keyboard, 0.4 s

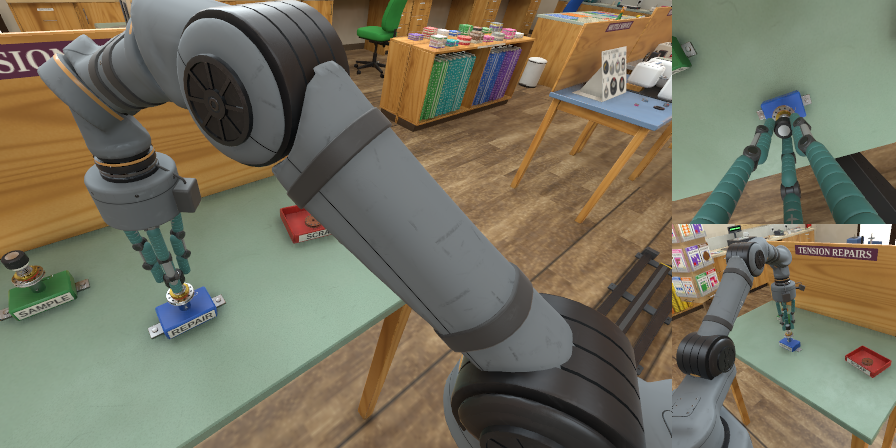R -236 423 347, 1 100 0, 49 0 87, 29. Base. Camera 1400, 5 65 76, 100 -7 0

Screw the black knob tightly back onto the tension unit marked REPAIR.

> q7 z10
